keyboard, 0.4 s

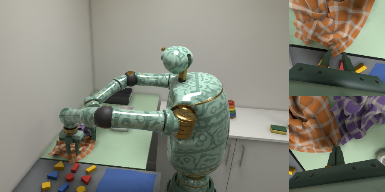R -263 816 1251, 1 100 1, 14 -1 99, 2. L -340 808 1094, 0 100 0, 98 0 -18, 34. Base. Camera 857, 1 40 91, 100 -3 0

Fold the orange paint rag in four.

R> r1 x2 L> a1 f22 w1 e2
